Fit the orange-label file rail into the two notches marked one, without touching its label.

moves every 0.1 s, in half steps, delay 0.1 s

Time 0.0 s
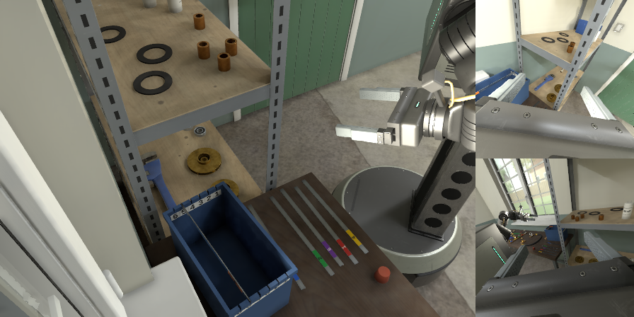C547 R587597545451507413413498549110e646631646 L550617386419529550553501585110e645646350

hold
R500506500 L500506500
R500518500e500518500 L500518500e500518500
R500536500e500536500 L500536500e500536500
R500550500e502550499 L500550500e501550502
R500552500e504550500 L500552500e504550503
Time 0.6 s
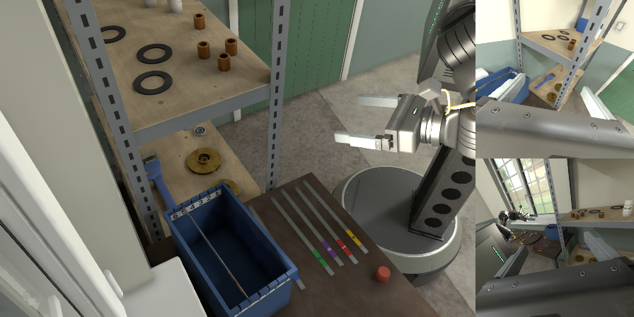C547 R587603545451507413413498549110e646638646 L550624386419529550553501585110e645652351

R500548500e502548499 L500548500e503546501
R500546500e500546500 L500546500e500546500
R500540500e498542501 L500540500e497542499
R500528500e494532501 L500528500e496532495
hold
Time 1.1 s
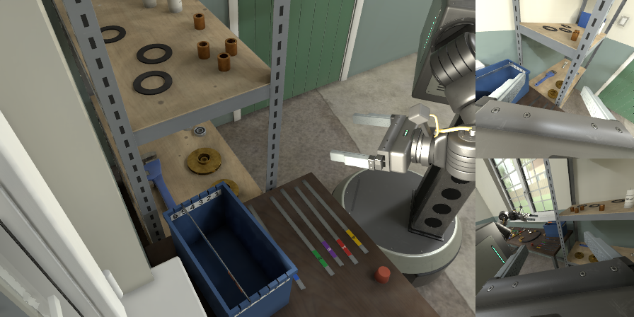C547 R586614545451507413413498549110e646649646 L550635386419529550553501585110e645663351

hold
hold
hold
hold
L490502498496502495497
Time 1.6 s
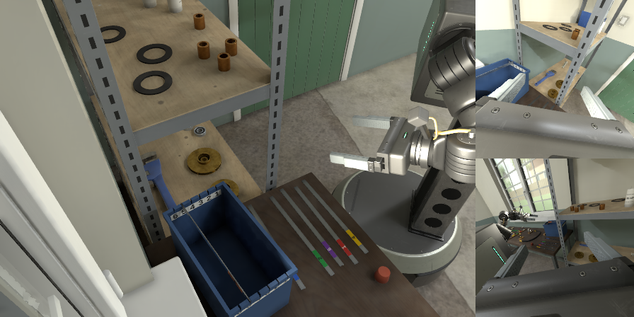C547 R587614545451507413413498549110e646649646 L550635386419529550553501585110e645663350

L480504496490506489492e490452480
L468506493483508484500e486418471
L458508491479510479495e474398468
L451508491477512476500e459384471
L448510490476512474495e444382476
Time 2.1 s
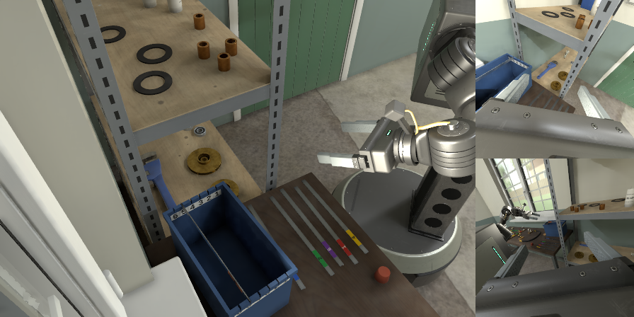C547 R587614544451507413413498549110e646649646 L542636384428547551559504580097e639643344

L447510488473512473500e431384482
L447510488474514475494e425394492
L448512490474514475500e412404503
L450510489474512475495e405414511
L455510489478510477500e411434514
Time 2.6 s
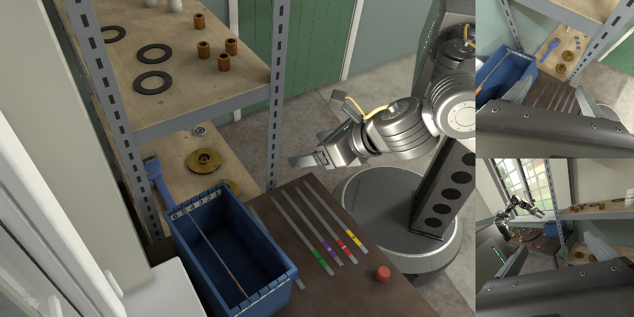C547 R587614544451507413413498549110e646649646 L529639381448572545570506571081e619617343

L464508491481508480500e421454516
L469508491483508484491e436450520
L464508491486508485500e443448524
L457508490488506488500e446444526
L452508488490504489500e450438531
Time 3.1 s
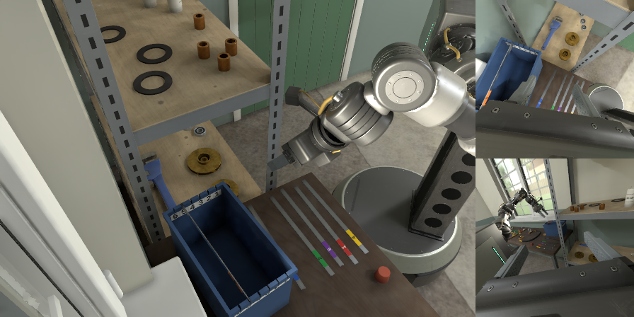C547 R587614544451507413413498549110e646649646 L519641378462584538575504565072e602604348

L445510487488504490488e452428539
L438512486491504491500e445420551
L429512486492504493500e437420562
L421514483492504493489e424428573
L410518479490504494500e406440586
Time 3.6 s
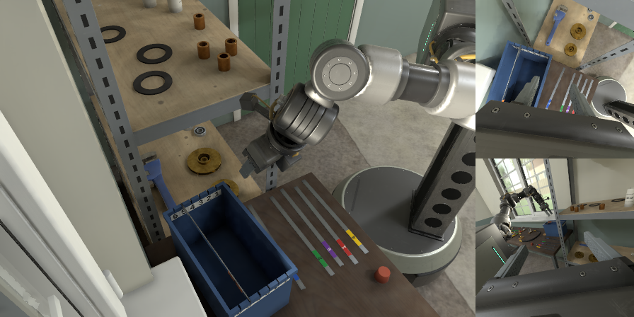C547 R587614544451507413413498549110e646649646 L503644375471590533578502562049e587585362

L402526477489504492488e391466595
L400536477489504492500
L402548477488506490489
L409558478488506490500
L421562480488506490495
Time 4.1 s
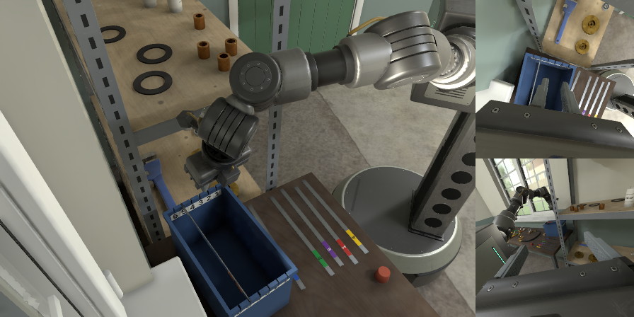C547 R586614545451507413413498549110e646649646 L479653370481595526581500558026e556588385

L441556484490504494500
L463542489491502495500
L481522494
L492506497
L497500499
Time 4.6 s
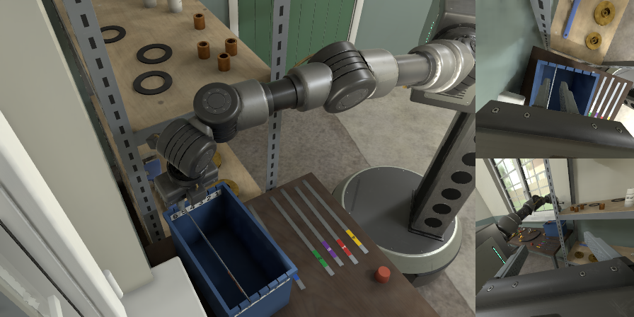C547 R586614544451507413413498549110e646649646 L470663368486597521583500556021e545604393

hold
hold
L501502497e505494496
L500514500e506494490
L501528502e505498488
L499540503e504506489
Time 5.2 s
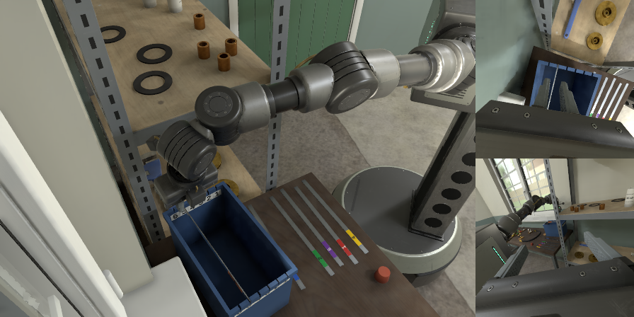C547 R587614545451507413413498549110e646649646 L470666368485597521583500556021e545604391

L499544503500502500500e500512491
L499542503
L500536500
L500528500
L502522499
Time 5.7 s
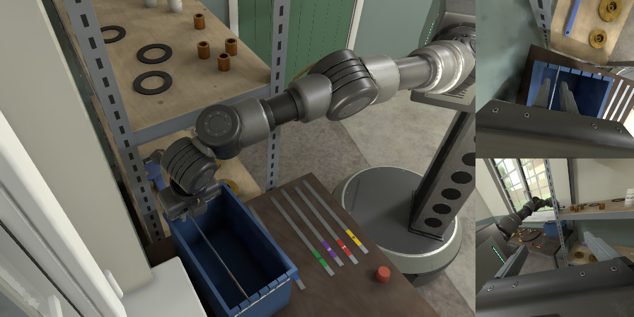C547 R586614545451507413413498549110e646649646 L470675368486597521583500556021e545607390

L500514500
L500506500
hold
hold
L500498500500500500480
L500500500
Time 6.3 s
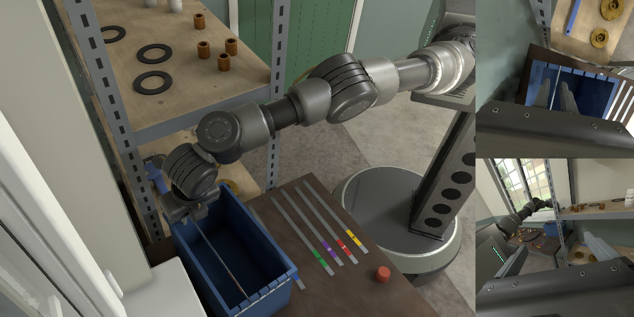C547 R586614545451507413413498549110e646649646 L470677368486597521583500556021e545608389

hold
hold
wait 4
L500494500
L500486500
L501478502
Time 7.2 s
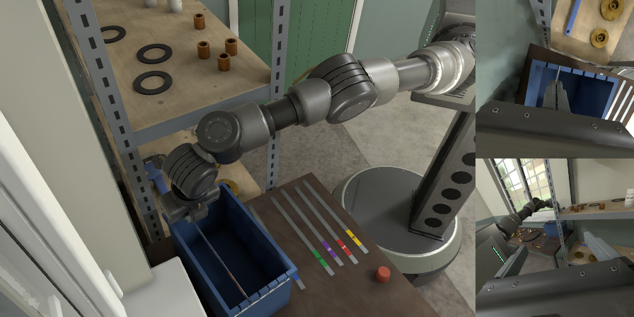C547 R586614544451507413413498549110e646649646 L470677368486597521583500556001e545607390

L503474501
L509474505
L515474508
L527480518
L540486527
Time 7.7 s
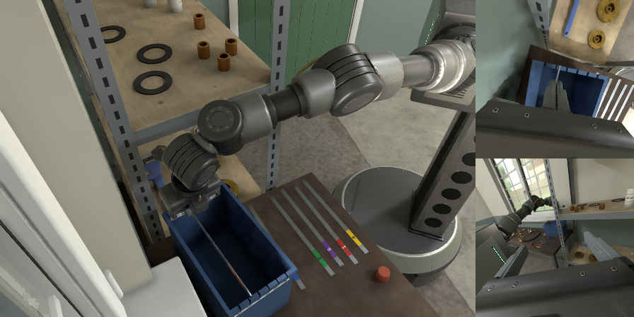C547 R586614544451507413413498549110e646649646 L472671369486597521583500556001e548599389

L552492535
L558496536
L556504537
L549510532
L536516523
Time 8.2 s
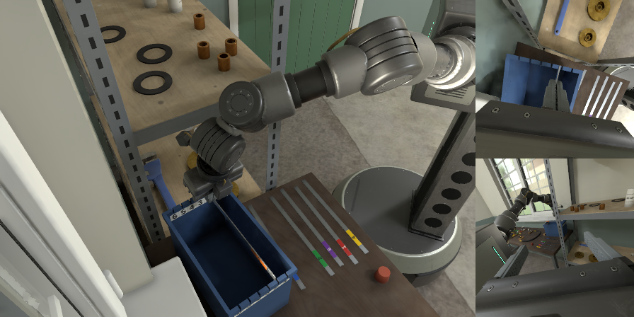C547 R587614544451507413413498549110e646649646 L484670378485597521583501556001e561586382

L520518515
L510516506e505510488
L504510503
hold
hold
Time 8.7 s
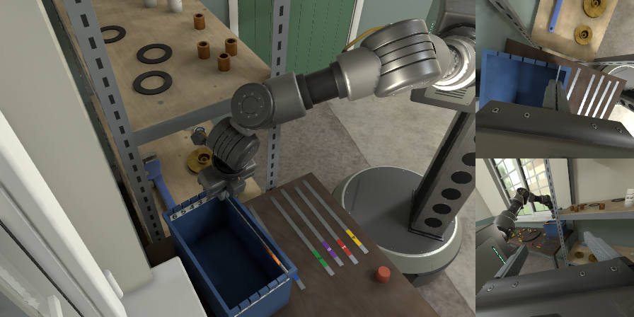C547 R586614544451507413413498549110e646649646 L488674380486597521583500556001e562587379

hold
L500500500
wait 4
L500502500
L500504500
L500506500
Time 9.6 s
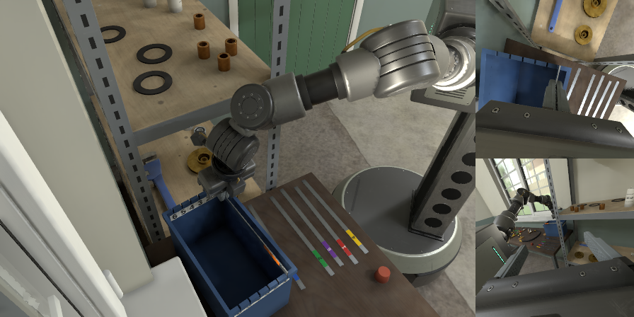C547 R587614545451507413413498549110e646649646 L488674380486597521583500556001e562587379

L500506500
L500508500
L500510500
L500512500
L500512500
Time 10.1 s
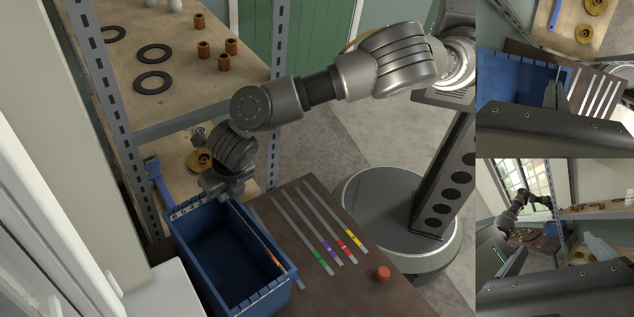C547 R587614545451507413413498549110e646649646 L488676380486597520583500556001e561588380

L500510500
L500506500
hold
hold
L500504500502500499500
L500502500499498498500
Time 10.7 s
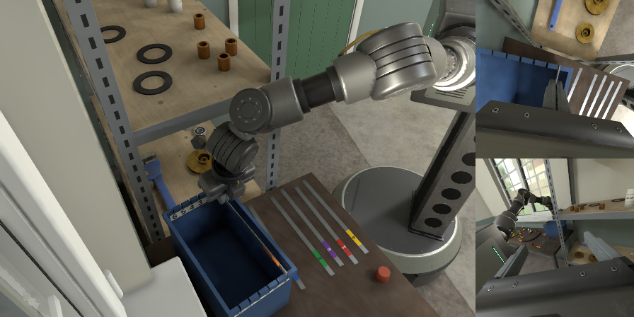C547 R587614545451507413413498549110e646649646 L488677380486597520583500555001e561588380

hold
hold
L500502500
hold
hold
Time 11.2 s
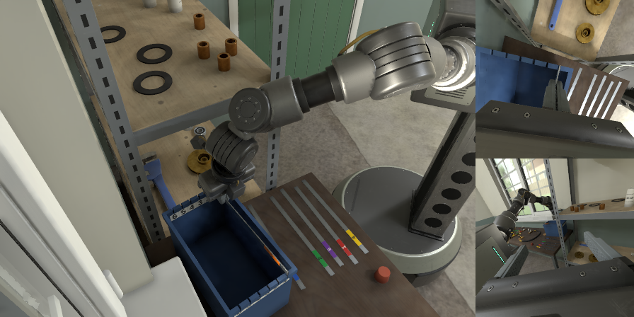C547 R587614544451507413413498549110e646649646 L488677380486597520583500556001e561588380

hold
L500502500501500502500
L502502499503500501500
L502502499503500501500
L502502499503500501500
L500502500504500503500
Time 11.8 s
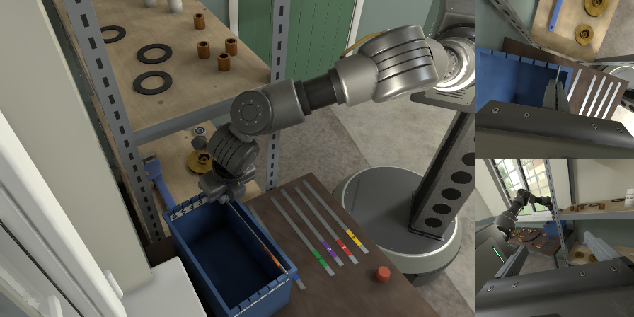C547 R586614545451507413413498549110e646649646 L488677380485596522583500556001e562589378

L500504500
hold
L500504500500498500500
hold
hold
L500500500500500500500
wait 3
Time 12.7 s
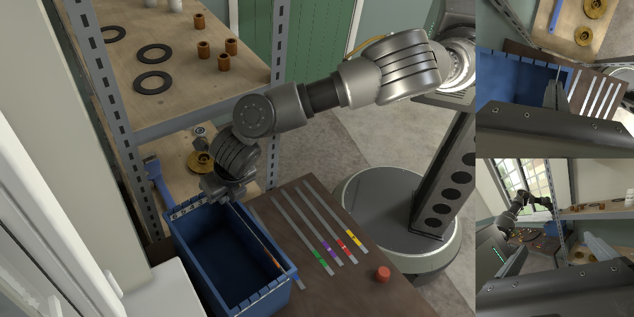C547 R587614545451507413413498549110e646649646 L488677380484596523583500556001e563589377

L500500500500500500510
L500500500500500500507
hold
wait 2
L500488500
L500472500
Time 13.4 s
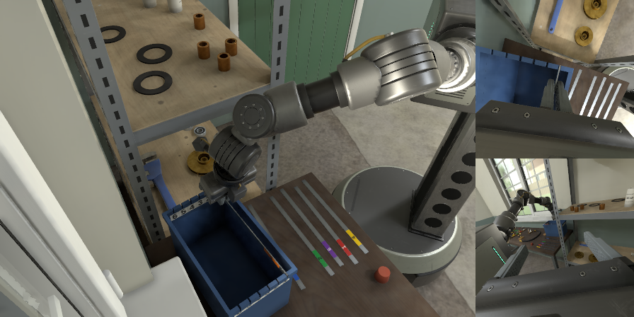C547 R586614544451507413413498549110e646649646 L488677380484596523583500556006e563589377

L502452499
L505436502
L514420506
L523408511502500499540
L534402515502500499540
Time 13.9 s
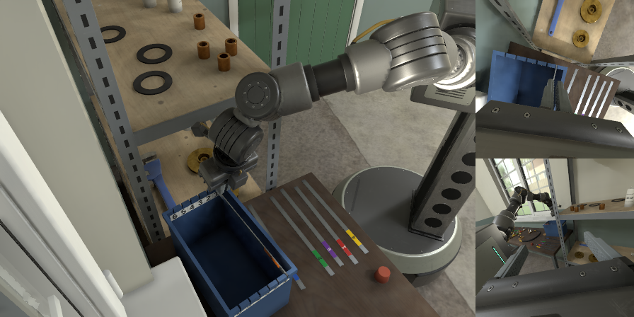C547 R586614544451507413413498549110e646649646 L490662381484596523583500556006e568579379

L540402518500500500540
L539416517500500500540
L531434514500500500540
L517460507499500498540
L507486501499500498540
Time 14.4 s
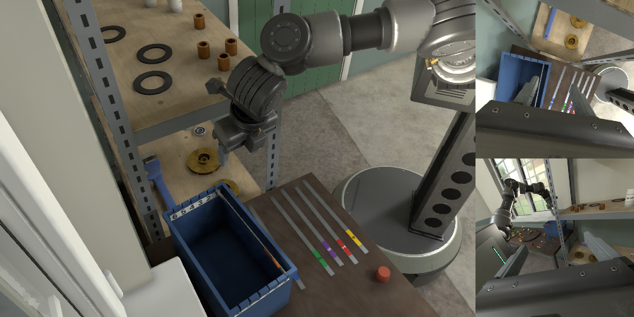C547 R587614545451507413413498549110e646649646 L498642385483596524583501556076e578568382

L500500500502500499527
L500502500502500499500
hold
hold
hold
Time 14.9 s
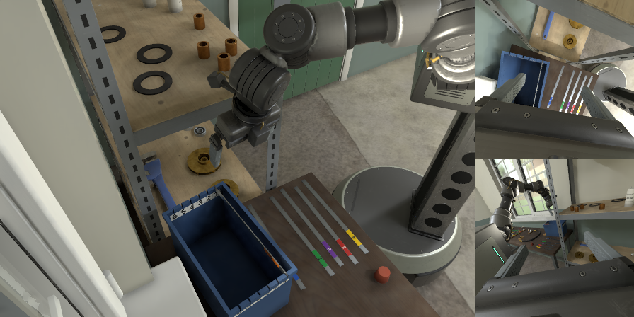C547 R586614544451507413413498549110e646649646 L499641385484596524583500557110e578568382

hold
hold
hold
hold
hold
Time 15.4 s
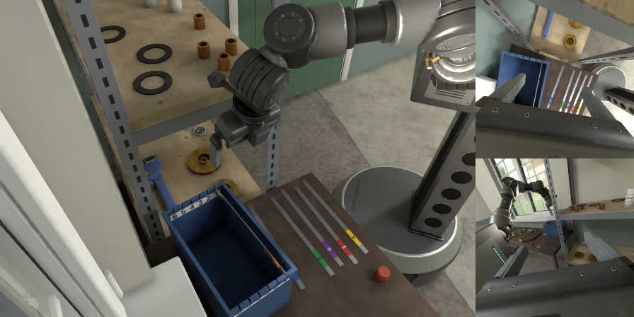C547 R586614544451507413413498549110e646649646 L499641385484596524583500556110e578568382

hold
hold
hold
hold
hold
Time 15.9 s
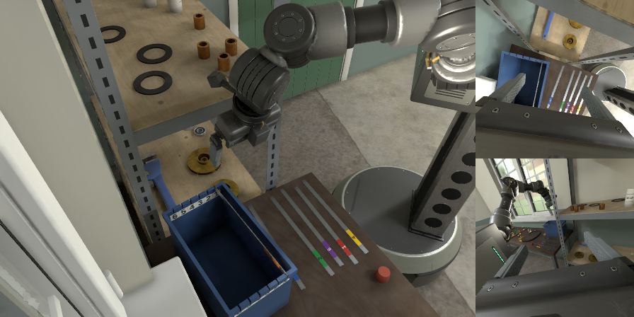C547 R586614545451507413413498549110e646649646 L499641385484596524583500556110e578568382

done
